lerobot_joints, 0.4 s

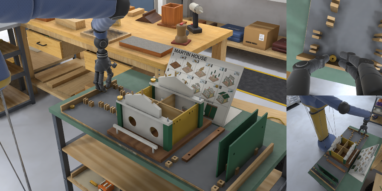R joints 79 -1 -115 68 -63 -1 -37, 779 149 53, -1 0 -100, -95 -30 1, 28, tips 0 -26 177, 15 25 178, -15 25 178. Torso joints 887. Base. Camera -241 -1312 968, 58 65 -49, 73 -68 -3
{"j1.pos": 79.0, "j2.pos": -0.5, "j3.pos": -115.1, "j4.pos": 67.6, "j5.pos": -63.0, "j6.pos": -1.0, "j7.pos": -37.2, "grip.pos": 19, "thumb_x.pos": 0.0, "thumb_y.pos": -26.2, "thumb_z.pos": 176.6, "index_x.pos": 15.2, "index_y.pos": 24.6, "index_z.pos": 178.3, "middle_x.pos": -15.2, "middle_y.pos": 24.7, "middle_z.pos": 178.1, "t1.pos": 887.1, "forward.pos": 0.0, "left.pos": 0.0, "turn_left.pos": 0.0}

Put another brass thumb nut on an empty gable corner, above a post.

{"j1.pos": 77.7, "j2.pos": -1.5, "j3.pos": -115.8, "j4.pos": 64.9, "j5.pos": -62.0, "j6.pos": -0.7, "j7.pos": -38.9, "grip.pos": 19, "thumb_x.pos": 0.0, "thumb_y.pos": -26.1, "thumb_z.pos": 176.7, "index_x.pos": 15.2, "index_y.pos": 24.5, "index_z.pos": 178.4, "middle_x.pos": -15.2, "middle_y.pos": 25.0, "middle_z.pos": 178.0, "t1.pos": 887.1, "forward.pos": 0.0, "left.pos": 0.0, "turn_left.pos": 0.0}
